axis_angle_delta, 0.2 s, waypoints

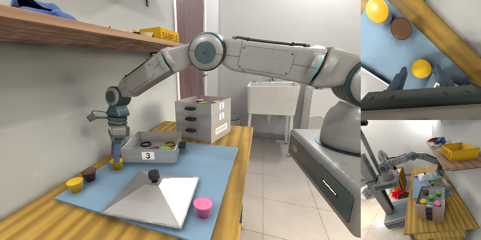R 780 -85 64, 14 10 -99, 58 -82 0, 63. Camera 402 543 382, 18 -95 -27, -98 -18 -4

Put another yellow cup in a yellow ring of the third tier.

position: 0.0 -0.2 -2.2
